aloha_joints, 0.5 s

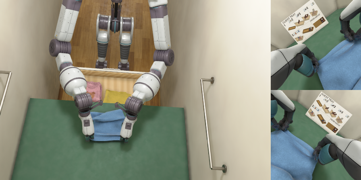R joints 38 18 -33 84 18 -68 22, 773 -103 846, 0 0 -100, 99 14 0, 0, tips 22 62 149, 30 75 153, 6 74 153. L joints 39 18 -33 84 16 -69 25, 775 108 845, -1 0 -100, -99 10 1, 0, tips 23 -54 150, 30 -72 154, 6 -66 152. Torso joints 569. Base. Camera 1249 18 2385, -46 9 -88, -2 99 11
[0.676, 0.314, -0.577, 1.460, 0.288, -1.199, 0.437, 0.00, 0.023, -0.054, 0.150, 0.030, -0.072, 0.154, 0.006, -0.066, 0.152, 0.667, 0.311, -0.568, 1.468, 0.307, -1.183, 0.388, 0.00, 0.022, 0.062, 0.149, 0.030, 0.075, 0.153, 0.006, 0.074, 0.153, 0.569, 0.000, 0.000, 0.000]

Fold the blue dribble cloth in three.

[0.683, 0.335, -0.580, 1.523, 0.305, -1.255, 0.454, 0.00, 0.024, -0.071, 0.144, 0.030, -0.055, 0.148, 0.006, -0.062, 0.151, 0.674, 0.322, -0.560, 1.528, 0.318, -1.249, 0.396, 0.00, 0.024, 0.075, 0.143, 0.029, 0.065, 0.149, 0.007, 0.069, 0.151, 0.568, 0.000, 0.000, 0.000]
